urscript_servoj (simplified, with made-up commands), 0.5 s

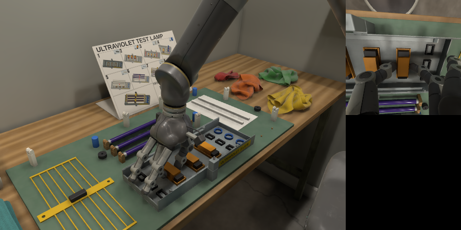R joints 12 32 11 119 -13 34 -86, 525 3 43, 0 7 -100, 19 98 7, 33, tips 0 -29 175, 30 113 166, 0 27 178, -30 111 167. Torso joints 800. Base. Camera 170 484 565, 51 -70 -50, -81 -59 1
servoj([0.2042, 0.5652, 0.1976, 2.0771, -0.2312, 0.5891, -1.4962])
rq_move(200)
set_thumb([0.000, -0.029, 0.175])
set_index([0.030, 0.113, 0.166])
set_middle([0.000, 0.027, 0.178])
set_ring([-0.030, 0.111, 0.167])
set_torso([0.800])
set_base([0.000, 0.000, 0.0000])

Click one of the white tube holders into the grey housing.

servoj([0.2160, 0.5198, 0.2092, 2.0790, -0.2352, 0.6398, -1.5168])
rq_move(198)
set_thumb([0.000, -0.030, 0.176])
set_index([0.030, 0.125, 0.157])
set_middle([0.000, 0.028, 0.178])
set_ring([-0.030, 0.124, 0.157])
set_base([0.000, 0.000, -0.0002])
